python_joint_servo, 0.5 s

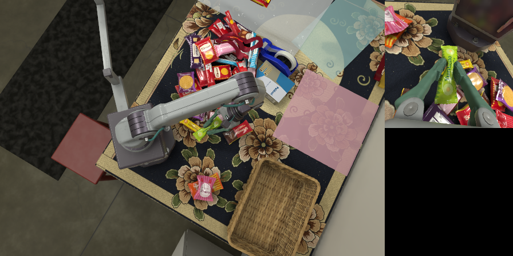R joints 0 64 99 -10 68 -7, 259 -33 101, -76 -16 -63, -23 97 4, 14. Camera 159 -140 1007, 4 14 -99, 96 -27 0
arm.servo_j([-0.003, 1.108, 1.732, -0.167, 1.189, -0.115])
arm.gripper.move(0.014)

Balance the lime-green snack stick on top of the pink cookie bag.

arm.servo_j([0.058, 1.046, 1.998, -0.607, 0.992, -0.091])
